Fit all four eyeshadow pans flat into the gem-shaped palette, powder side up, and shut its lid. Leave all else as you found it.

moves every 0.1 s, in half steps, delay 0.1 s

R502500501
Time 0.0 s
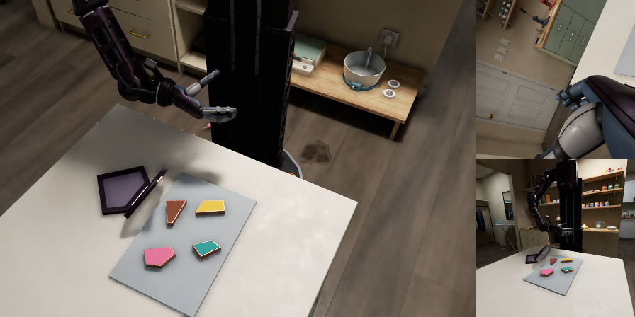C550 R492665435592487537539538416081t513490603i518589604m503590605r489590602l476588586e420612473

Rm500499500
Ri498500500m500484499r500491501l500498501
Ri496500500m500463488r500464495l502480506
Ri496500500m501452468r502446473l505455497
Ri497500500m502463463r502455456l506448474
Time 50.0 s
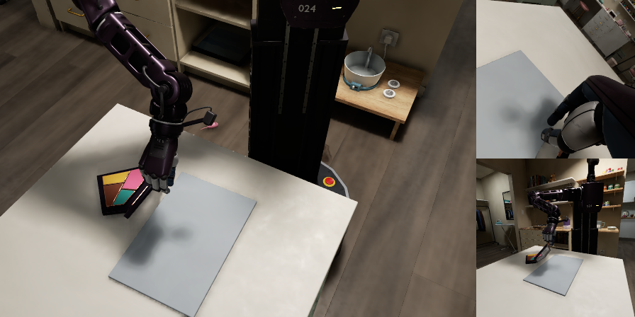C550 R464682384500600500470500405000t512530604i513549605m505537562r492534555l482533550e429609451

R482496512
R470486517
R462478522
R445472530
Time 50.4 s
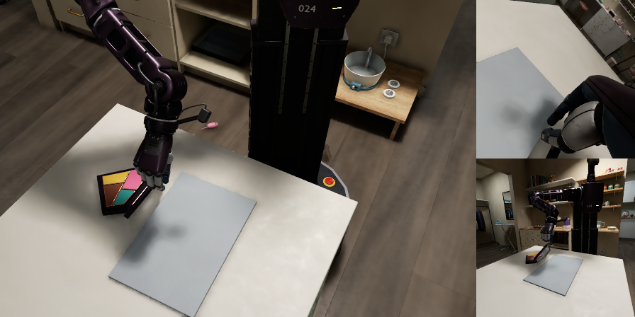C550 R461681386500600500470500405000t512530604i513549605m505537562r492534555l482533550e428608455

R433474538
R422482542
R419494545t500499500
R418512547
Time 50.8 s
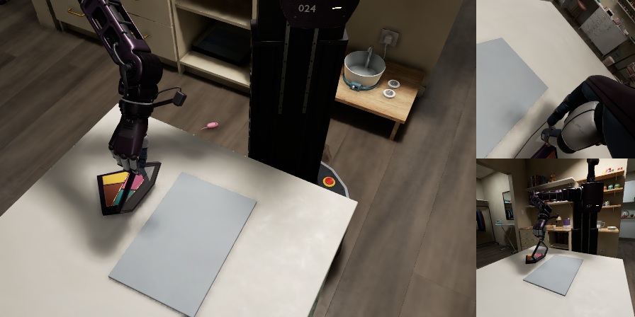C550 R447677393500600500470500405000t512530604i513549605m505537562r492534555l482533550e426605470

R421526546500500500500
R427540542
R433550538
R444562532
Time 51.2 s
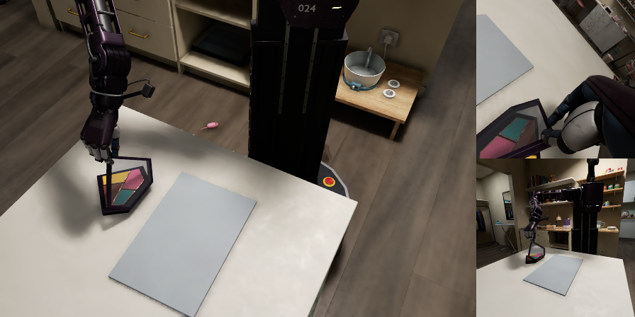C550 R433680401500600500470500405000t513530604i513549605m505537562r492534555l482533550e426602480

R455568528
R469564521
R481554513
R490542507
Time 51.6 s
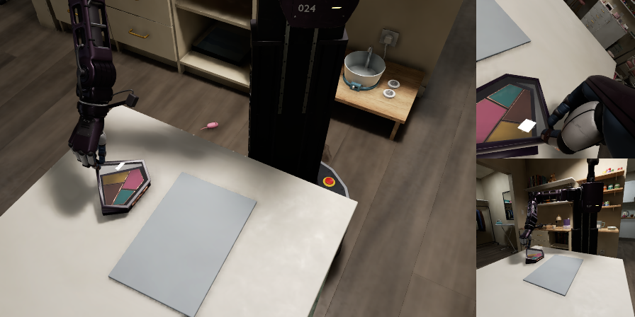C550 R421694408500600500470500405000t513530604i513549605m505537562r492534555l482533550e426604479

R496532505
R498522504
R499514502
R502510501
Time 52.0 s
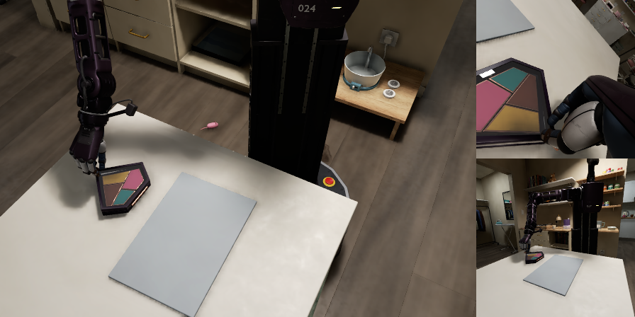C550 R419702409500600500470500405000t513530604i513549605m505537562r492534555l482533550e426607475

R503510499
R503510499
R500510500t502505499i501496499m500500499r500500499l500500499
R500512500t502506498i501495498m500500497r500500497l501500498
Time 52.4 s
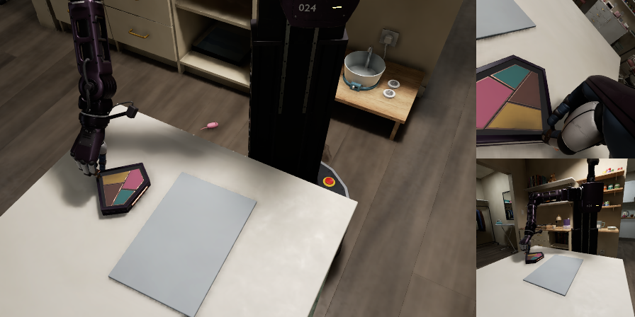C550 R419703409500600500470500405000t511530604i513548605m505537562r492534555l482533550e426608474

R500512500
R502508496t501505499m500500497l501500498
Ri500499500m500500497r500500498l500500498
Rr500500498
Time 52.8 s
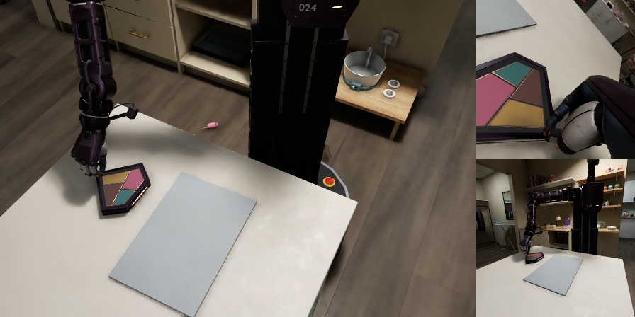C550 R419704410500600500470500405000t512534602i514544603m505537559r492534552l483533548e426608473

Rm500500497r500500498l500500498
Rr500501498l500501499
R503492499t501499500i500501500
R505466502t501491502i499509502m500500502r500500502l500500501
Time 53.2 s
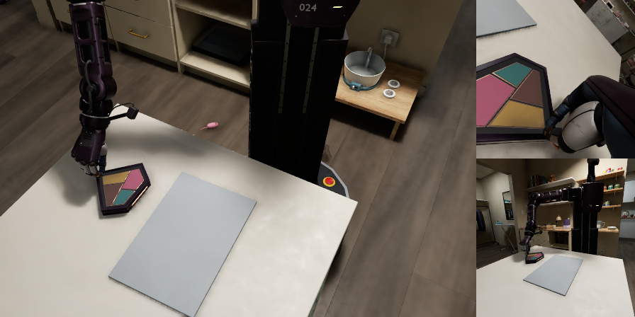C550 R419704409500600500470500405000t512534603i514544603m505537556r492534550l482533545e426608473

R510440507497500497500t500482502i498518502m500499504r500500503
R519426517495500487500t500481501i499519501m500498504r500499503l500499504
R523430521492500474500i499514500m500499503l500500504
R520444520489500465500m500500502r500500502
